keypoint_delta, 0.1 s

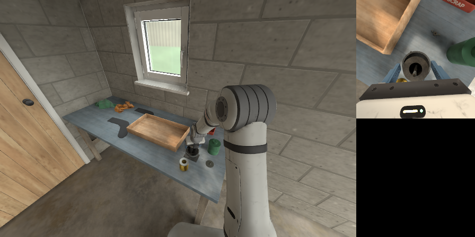R 98 620 553, -5 93 36, 99 1 12, 82. Base. Camera 727, 0 58 82, 100 0 0

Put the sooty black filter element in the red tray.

R500501500501500500501500500 B500500500
